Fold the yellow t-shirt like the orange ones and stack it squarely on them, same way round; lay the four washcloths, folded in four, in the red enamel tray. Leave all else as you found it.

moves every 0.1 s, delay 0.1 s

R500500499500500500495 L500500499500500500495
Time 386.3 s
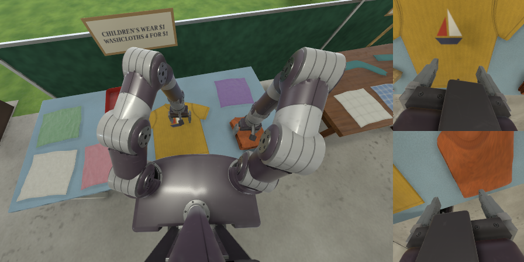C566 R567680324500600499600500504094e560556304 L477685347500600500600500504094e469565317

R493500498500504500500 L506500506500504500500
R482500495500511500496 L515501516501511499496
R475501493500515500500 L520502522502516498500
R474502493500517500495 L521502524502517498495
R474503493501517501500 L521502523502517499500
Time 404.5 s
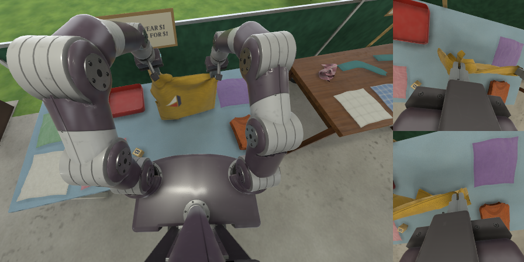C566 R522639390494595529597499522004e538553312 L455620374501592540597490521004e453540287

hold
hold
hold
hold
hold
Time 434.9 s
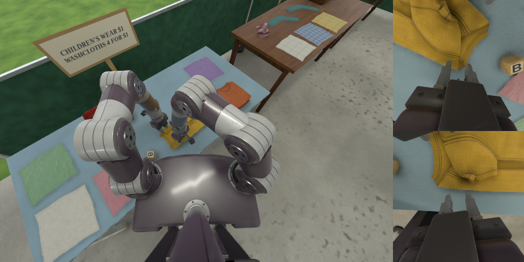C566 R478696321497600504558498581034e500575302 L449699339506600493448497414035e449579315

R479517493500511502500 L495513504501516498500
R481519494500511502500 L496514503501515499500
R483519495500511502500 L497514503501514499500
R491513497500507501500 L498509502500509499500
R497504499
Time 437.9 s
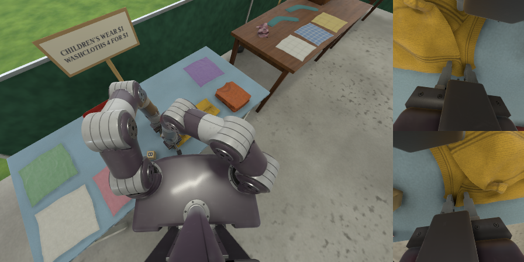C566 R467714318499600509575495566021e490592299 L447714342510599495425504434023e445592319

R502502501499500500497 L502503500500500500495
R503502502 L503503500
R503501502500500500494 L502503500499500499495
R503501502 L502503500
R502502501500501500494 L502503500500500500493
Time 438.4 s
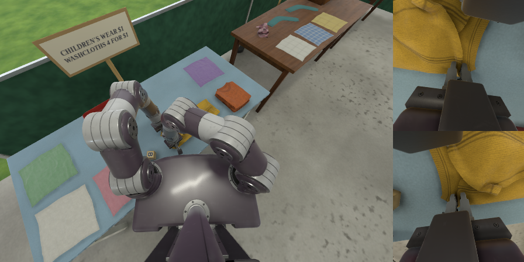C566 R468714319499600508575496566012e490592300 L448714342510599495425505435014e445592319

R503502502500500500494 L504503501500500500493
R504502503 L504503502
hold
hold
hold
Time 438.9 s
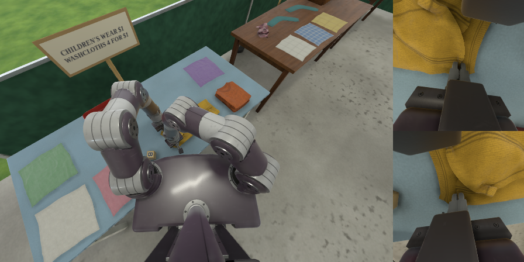C565 R469714320499600508575496566003e491592301 L449714343510599495425505435007e446592320

R503492501499500501500 L502493501499500501500
R504482502 L504484502498500502500
R504477503499500502495 L505479503498500502500
R505477503498500502500 L505477503498500502500
R506478504 L505477504
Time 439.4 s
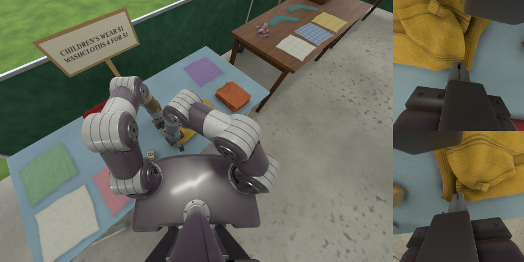C566 R471706321496600507575499566002e493586301 L450707344508599493425501434006e448588319

R507479505499500501500 L507478505
R509479507 L508479507
R510479508 L509479508
R510480509 L511481508
R511482509 L511482509
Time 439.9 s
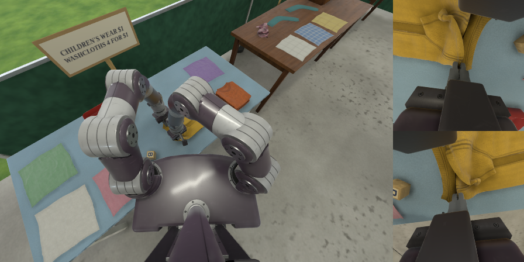C566 R475695324495600505575501566002e499575303 L454695348507599492425500434006e451579317

R513484510 L512483510
R513485511 L513484511
R514485513 L514485513
R514487512 L514487512
R509492508 L509493507
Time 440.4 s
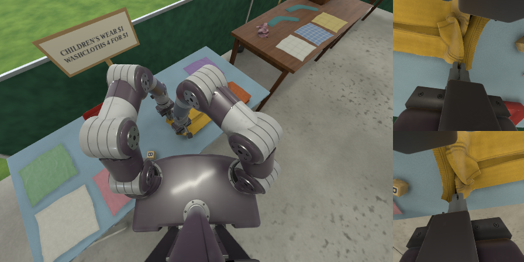C566 R481686330494600505575501566002e506568304 L461686354507599492425500434006e455575316

L504498502500500500500
hold
hold
hold
hold
hold
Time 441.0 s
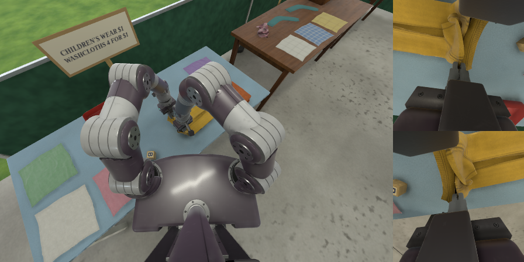C566 R483685332495600505575501566002e508566305 L462685355507599492425500434006e456574316

hold
R501500499
B501498500
B507491500
B516481500
B525470500
B532462500
B537456501
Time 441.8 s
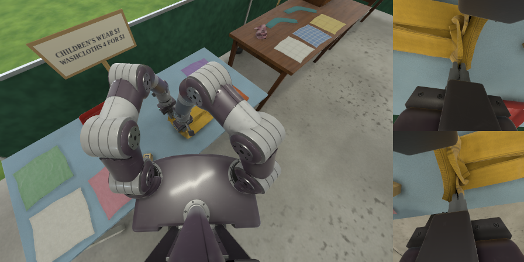C565 R483685332495600505575500566002e509566305 L463685355508599492425501434006e457574317

B538453501
B538453501
B535458500
B529465500
B522473500
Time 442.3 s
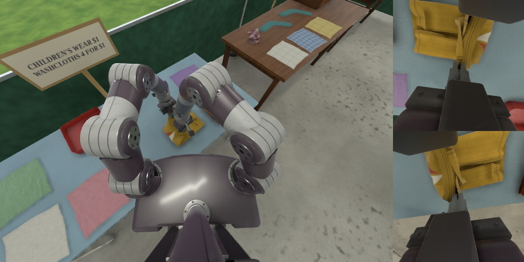C566 R482685332495600505575501566002e507566304 L462685355507599492425500434006e455574316

B513484500
hold
hold
hold
hold
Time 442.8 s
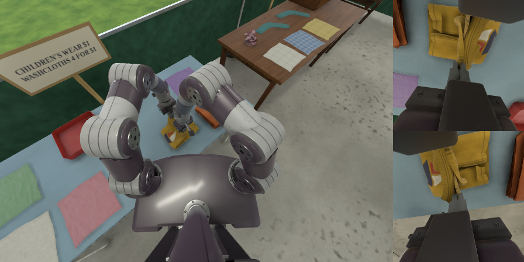C566 R483685332495600505575501566002e508566305 L462685355507599492425500434006e456574316

hold
hold
hold
hold
hold
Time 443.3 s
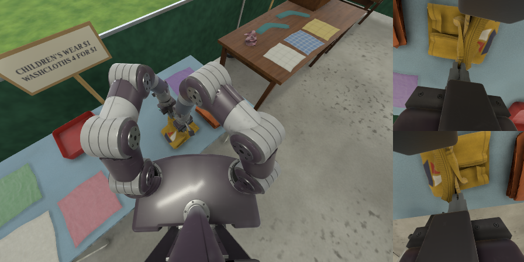C566 R483685332495600505575501566002e508566305 L462685355507599492425500434006e456574316

R506506504498500502500 L506506504499500502500
R511512508497500504500 L510512508497500503500
R513516510496500505500 L512515510497500504500
R512516510496500505500 L512515510497500504500
R511515508496500505500 L511515508497500504500
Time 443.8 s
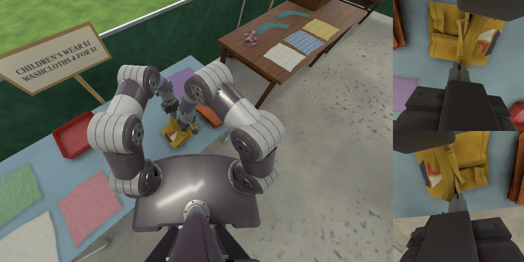C566 R486689334490600501575507566002e511570309 L466689358504599489425495435006e459579320

R511516507496500506500 L511515508497500504500
R511516507495500506500 L511516508497500505500
R511516508494500506500 L510517508497500505500
R510517507494500507500 L509517507497500504500
R509518506495500507500 L508517506497500504500
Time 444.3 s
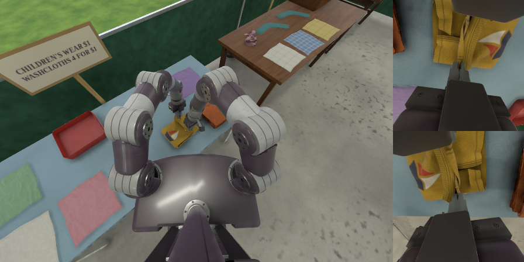C566 R492698339480598492574521564002e518579317 L471698363495598482425485435006e466591327

R508518505495500506500 L507518506497500504500e510522512
R507518504495500506500e506513508 L506518505497500504490e510521512
R504512502 L504512502
L502504500500500501500
L500499499
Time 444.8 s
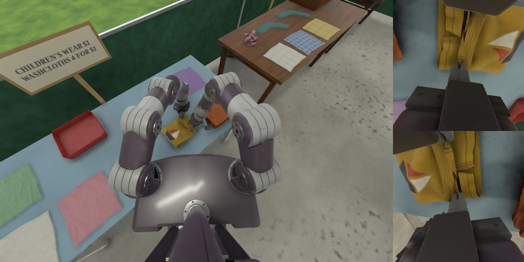C566 R495706342470594483571534562002e524589323 L475706365489596476427476436005e470602331

hold
hold
hold
hold
hold
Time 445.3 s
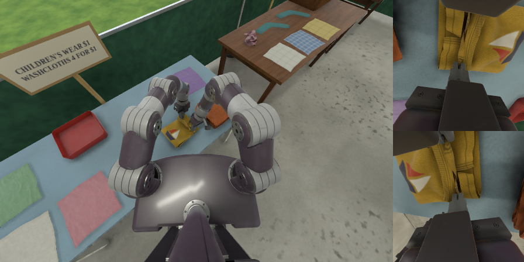C566 R495706342470594483571534562002e524589323 L475706366489597477427476436005e470602332

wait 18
R501499500500500500510 L501499500500500500510
R502498501501500499516 L502498501501500499513
R503497502502500498500 L503497502
R504496502502500498511e499497498 L504496502501500499511e502495503
R504496503502500497500e500497496 L504496502501500498500
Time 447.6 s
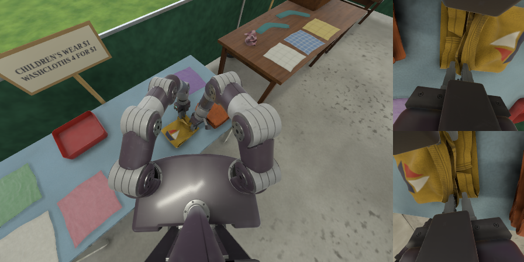C566 R496705343472595485572531562029e524588323 L476705367490597477426477436028e471601332

R504496503503500497511e499495497 L504496503502500498511e499497500
R504496502503500497500e499496498 L504496502502500498500e500495499
R504494503503500496506 L505494503503500497506
R505495503504500495500 L505495503503500496500
R505494503505500495506 L504494503504500496506
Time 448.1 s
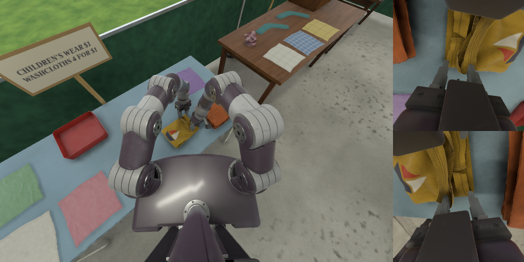C566 R498704345478597490574524563046e524587322 L478704369494598481426483435046e471599332

R505493503505500495500 L504493503504500496500
R504493503504500495500 L504492503504500496500
R502496501 L503495502502500497500
R500498499501500498500
hold
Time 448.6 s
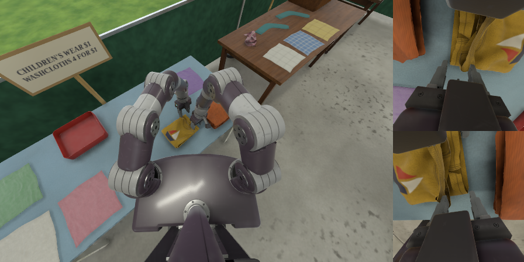C566 R500701346485599496575514565052e522582320 L480701370500599486425491435052e470595331

R500500499
R501501499
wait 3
R500500498
hold
hold
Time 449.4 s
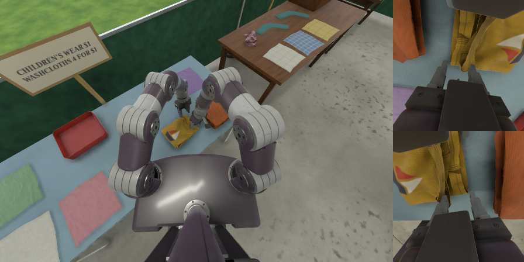C566 R500701346485599496575514565052e522582320 L480701370500599486425491435052e469595331

hold
R506502504502500498500 L505502503503500497500
R510504508504500496500 L510504507504500495500
R512504509505500495500 L512504509504500495500
R511502509505500495500 L511503509503500497500
R510501509504500495500 L511501509502500498500
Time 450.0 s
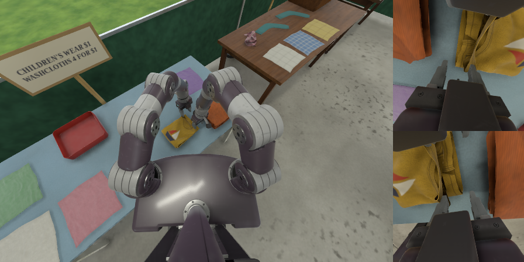C566 R504702349490599501575507565052e522582321 L483702373505599490424498434052e470596331

R509501508503500496500 L510500507
R506500505 L507501504
L503500501
R501500499501500500500
R500500499
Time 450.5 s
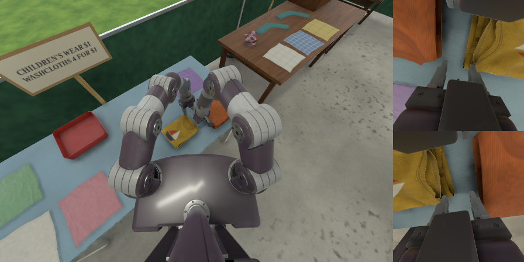C566 R507703352495600505576501566052e522582322 L487703376507599492424500435052e471599331

hold
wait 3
R500499498
hold
hold
hold
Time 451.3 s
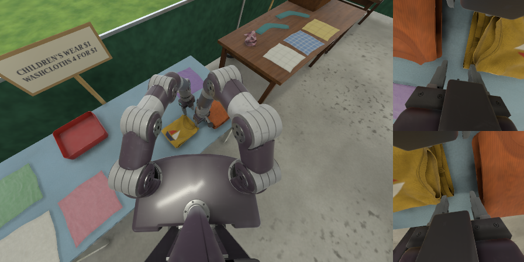C566 R508703352495600505576500566052e522582322 L487703376507599492424500434052e471598332

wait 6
R502487498501507501497 L499487502499494500500
R504476497501513502500 L498475504498487500497
R503480496501516503500 L498478502498484501500
R502490496501516503500 L498490499497484501500
R500496497500516503500 L497496500497484501500
